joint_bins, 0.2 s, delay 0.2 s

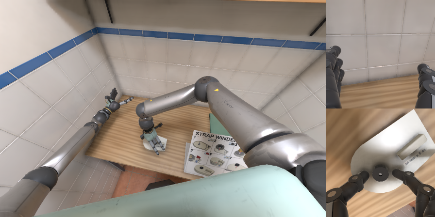R joints 80 5 -113 89 -67 -10 -35, 442 13 59, 0 -2 -100, -87 -50 1, 39, tips 0 -29 145, 23 103 129, 0 28 146, -23 102 129. L joints 30 33 -45 68 1 21 130, 764 173 204, 82 -58 3, -58 -82 -6, 126, tips 0 76 145, 23 -74 147, 0 -74 147, -23 -74 147. Torso joints 864. Camera 131 -12 765, 62 -12 -77, -18 -98 0

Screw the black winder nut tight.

127 129 128 128 128 127 130 57 128 130 128 128 128 128 128 126 128 128 128 128 128 128 128 128 128 128 128 255 128 128 128 128 128 128 128 128 128 128 128 128 128
